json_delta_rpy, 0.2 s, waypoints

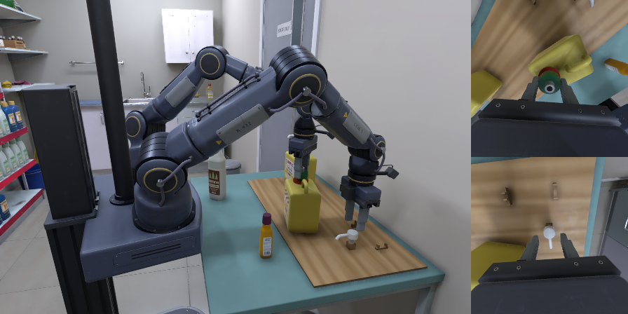R 561 -304 98, 0 0 -100, -19 -98 0, 44. L 516 -104 180, 0 0 -100, -88 -48 0, 43. Base. Camera -13 -802 522, 37 87 -32, 92 -39 0

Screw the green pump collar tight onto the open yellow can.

{"right": {"position": {"x": 0.5, "y": 0.6, "z": -0.8}}, "left": {"position": {"x": 0.0, "y": 0.1, "z": -3.9}, "rotation": {"roll": 0.0, "pitch": 0.1, "yaw": -23.5}, "grip": 0.30}, "base": {"forward": 0.3, "left": 0.5, "turn_left": 0.0}}
